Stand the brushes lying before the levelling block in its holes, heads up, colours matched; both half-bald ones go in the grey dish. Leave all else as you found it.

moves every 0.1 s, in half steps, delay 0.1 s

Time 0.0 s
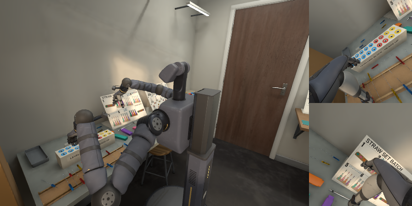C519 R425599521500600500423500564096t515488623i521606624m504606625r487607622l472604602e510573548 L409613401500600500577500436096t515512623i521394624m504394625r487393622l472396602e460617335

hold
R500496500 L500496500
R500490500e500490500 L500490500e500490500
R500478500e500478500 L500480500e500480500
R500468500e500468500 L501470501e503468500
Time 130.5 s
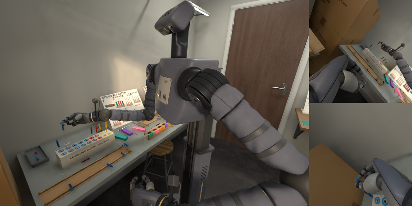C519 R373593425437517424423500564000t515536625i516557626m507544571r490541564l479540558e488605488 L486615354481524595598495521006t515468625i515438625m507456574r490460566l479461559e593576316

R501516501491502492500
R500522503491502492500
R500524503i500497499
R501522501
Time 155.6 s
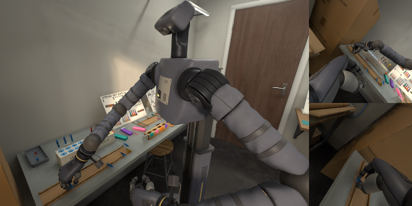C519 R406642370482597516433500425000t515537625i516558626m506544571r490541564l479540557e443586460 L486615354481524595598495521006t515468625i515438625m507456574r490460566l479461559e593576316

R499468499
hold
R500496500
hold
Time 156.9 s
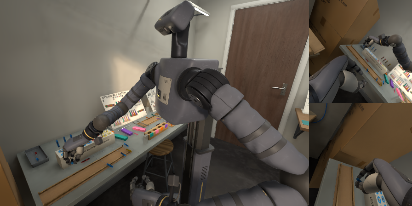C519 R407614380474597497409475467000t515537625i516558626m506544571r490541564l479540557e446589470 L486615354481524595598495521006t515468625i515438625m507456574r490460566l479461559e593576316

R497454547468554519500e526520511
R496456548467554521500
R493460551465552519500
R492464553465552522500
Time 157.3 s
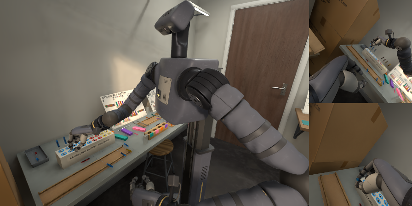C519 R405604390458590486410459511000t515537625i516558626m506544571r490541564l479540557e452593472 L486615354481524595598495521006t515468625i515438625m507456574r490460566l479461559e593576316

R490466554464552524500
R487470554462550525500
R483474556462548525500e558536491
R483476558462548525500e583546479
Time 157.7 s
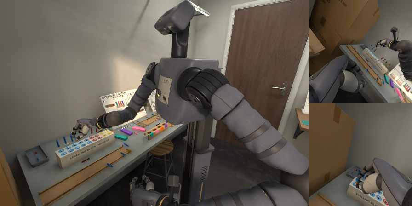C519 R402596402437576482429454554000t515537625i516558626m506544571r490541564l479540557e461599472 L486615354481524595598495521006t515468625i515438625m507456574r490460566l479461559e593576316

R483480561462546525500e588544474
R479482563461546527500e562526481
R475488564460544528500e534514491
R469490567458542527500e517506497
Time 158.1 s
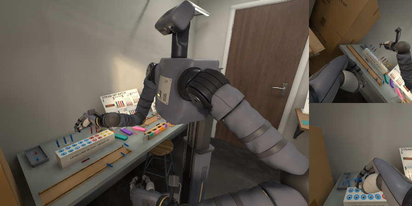C519 R397592415419557487461464585000t515537625i516558626m506544571r490541564l479540557e474605469 L486615354481524595598496521006t515468625i515438625m507456574r490460566l479461559e593576316

R468494569457540525500e513504498
R468496569457538525500e508502497
R468502566460534522500e507504498
R469506562464528518500e506502500
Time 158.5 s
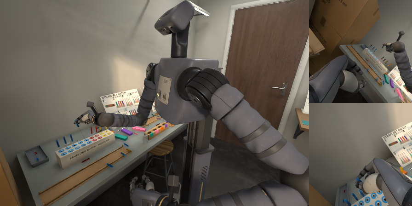C519 R389590430408538495491489599000t515537625i516558626m506544571r490541564l479540557e476606469 L486615354481524595598495521006t515468625i515438625m507456574r490460566l479461559e593576316

R474510547472520512500e504500501
R481512532482512508500e503500503
R491510516490506505500
hold
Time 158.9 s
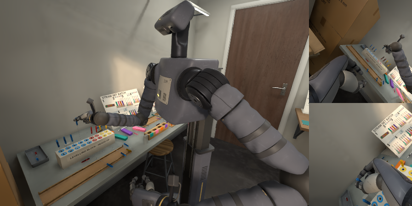C519 R385592438405532500501505600000t515537625i516558626m506544571r490541564l479540557e477606469 L486615354481524595598495521006t515468625i515438625m507456574r490460566l479461559e593576316

hold
hold
R501516501501500501500
R503530500
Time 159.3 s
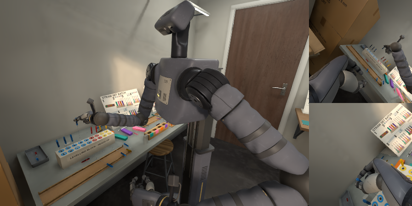C519 R385593438405531500502505600000t515537625i516558626m506544571r490541564l479540557e478606469 L486615354481524595598495521006t515468625i515438625m507456574r490460566l479461559e593576316

R503530500
R500518500
R500514500
R500512500
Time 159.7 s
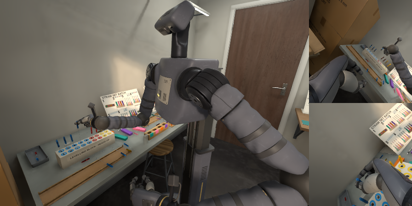C519 R385598438405531500502504600000t515537625i516558626m506544571r490541564l479540557e479607470 L486615354481524595598495521006t515468625i515438625m507456574r490460566l479461559e593576316

R500510500499498501500
R500510500
R501520501500500500500
R500530500
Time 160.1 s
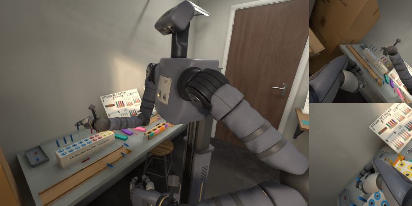C519 R385601438405530499501505600000t515537625i516558626m506544571r490541564l479540557e481607470 L486615354481524595598495521006t515468625i515438625m507456574r490460566l479461559e593576316

R500540500e504502504
R500544500e504500507
R501542501
R501538501
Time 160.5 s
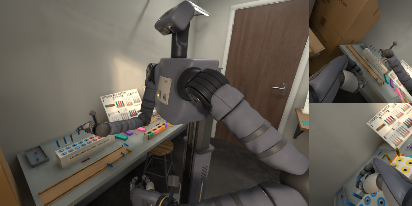C519 R385610438405530500501505600000t515537625i516558626m506544571r490541564l479540557e482607471 L486615354481524595598495521006t515468625i515438625m507456574r490460566l479461559e593576316

R500528500
R500516500
R500506500
hold
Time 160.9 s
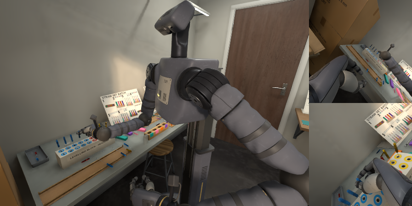C519 R385614438405530500501504600000t515537625i516558626m506544571r490541564l479540557e483607471 L486615354481524595598495521006t515468625i515438625m507456574r490460566l479461559e593576316

hold
Rt500502500i500498500
Rt499500500i500499500
Rt500498500i500501500
Rt500497500i500503500
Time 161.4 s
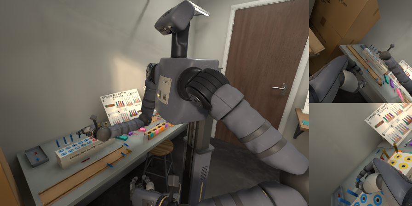C519 R385614438405530500501505600000t514535625i516558626m506543571r490541564l479540557e483607471 L486615354481524595598495521006t515468625i515438625m507456574r490460566l479461559e593576316

Rt500496500i499505500
hold
Rm500500502r500500501l500500501
Ri500500499r500500502
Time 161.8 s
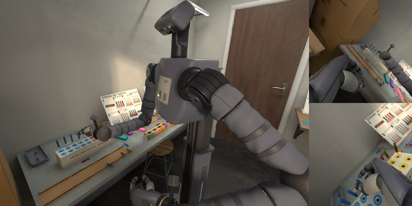C519 R385614438405530500501505600006t514532625i515562626m506543572r490541564l479540558e483607471 L486615354481524595598495521006t515468625i515438625m507456574r490460566l479461559e593576316

Rt501500499m500500502l500500502
hold
Rm500500501
hold
R506492497
R520474491
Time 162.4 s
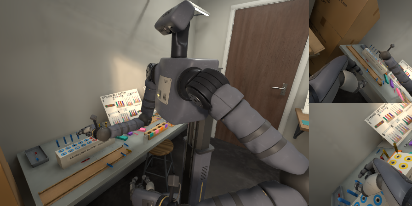C519 R386614438405530500501505600005t515532624i515561625m506544574r490541566l478540559e483607471 L486615354481524595598495521006t515468625i515438625m507456574r490460566l479461559e593576316

R532468478505498494500
R539476462516494483500
R537500455518496470500e498502465
R527526457507506460500e494500442
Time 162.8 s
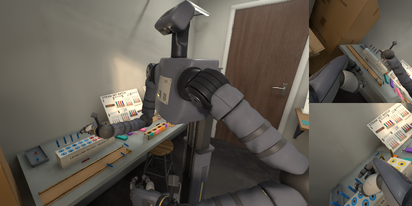C519 R394610431409542500499496600005t515532624i515561625m506544574r490541566l478540559e484608467 L486615354481524595598496521006t515468625i515438625m507456574r490460566l479461559e593576316

R519544460492518456500e495498421
R516550466476526458500e492494418
R515548470466528463500e479490441
R512544476461528469500e464486468
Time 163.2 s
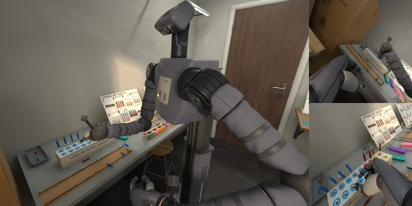C519 R398621424426567505515509598005t515532624i515561625m506544574r490541566l478540559e482607452 L486615353481524595598495521006t515468625i515438625m507456574r490460566l479461559e593576316

R508542480460528473500e463488484
R508540483461524474500e471490489
R507536484467518480500e486494492
R505530489477514486500e494496495
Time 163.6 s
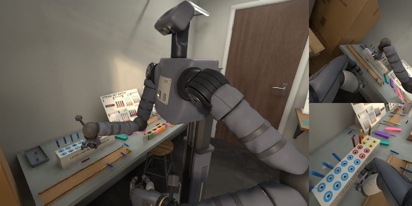C519 R400630419439580497535530588005t515532624i515561625m506544574r490541566l478540559e476605449 L486615354481524595598495521006t515468625i515438625m507456574r490460566l479461559e593576316

R504520493487508493500e497500497
R503508497494502497500
hold
hold
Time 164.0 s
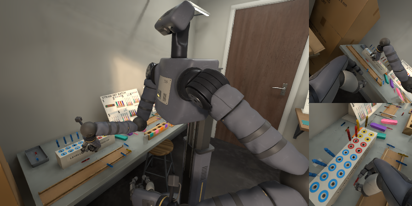C519 R401633418442581494539535585005t515532624i515561625m506544574r490541566l478540559e476605449 L486615354481524595598495521006t515468625i515438625m507456574r490460566l479461559e593576316

hold
R488528510
R476554519
R476560519
R485550510
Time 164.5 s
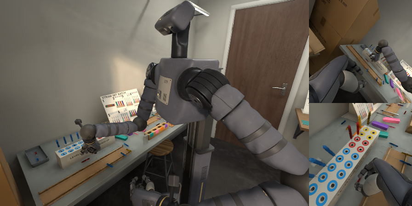C519 R398640420442581494540534585005t515532624i515561625m506544574r490541566l478540559e476605450 L486615354481524595598495521006t515468625i515438625m507456574r490460566l479461559e593576316

R493536504
R499522501
R501512501
R501506501
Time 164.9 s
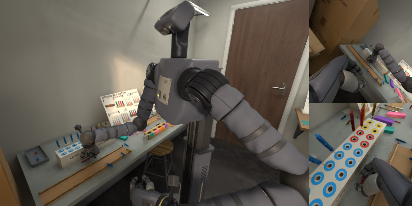C519 R396647421442581494539534585005t515532624i515561625m506544574r490541566l478540559e476605450 L486615354481524595598495521006t515468625i515438625m507456574r490460566l479461559e593576316

R503502497
R505500494
R510500493
R511498491e500500500
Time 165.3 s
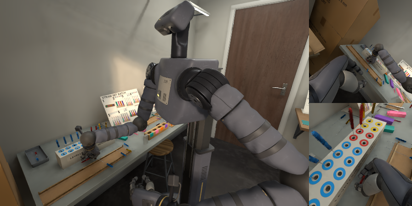C519 R397647421442581494539534585005t515532624i515561625m506544574r490541566l478540559e477605450 L486615354481524595598495521006t515468625i515438625m507456574r490460566l479461559e593576316

R511498491
R508500491
R505502494
R503498497
